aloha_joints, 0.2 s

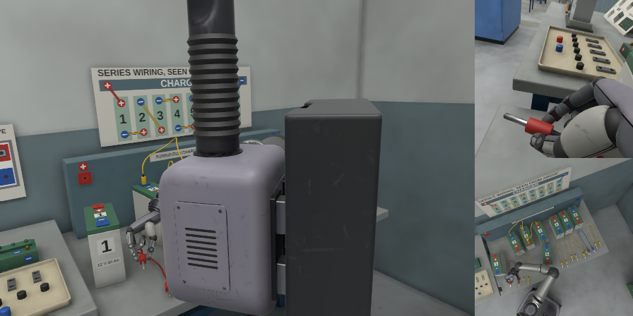R joints 101 98 59 120 -48 -47 -28, 339 -197 101, -32 52 -79, 82 57 5, 5, tips 13 26 104, 13 49 105, 5 37 57, -8 34 51. Torso joints 705. Base. Camera -119 422 503, 31 -92 -22, -95 -31 -4
[1.757, 1.712, 1.026, 2.099, -0.832, -0.820, -0.491, 0.06, 0.013, 0.026, 0.104, 0.013, 0.049, 0.105, 0.005, 0.037, 0.057, -0.008, 0.034, 0.051, 0.705, 0.000, 0.000, 0.000]

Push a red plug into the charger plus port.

[1.835, 1.753, 1.249, 2.226, -1.075, -0.924, -0.348, 0.00, 0.015, 0.044, 0.098, 0.016, 0.032, 0.098, 0.005, 0.037, 0.055, -0.008, 0.034, 0.049, 0.705, 0.000, 0.000, 0.000]
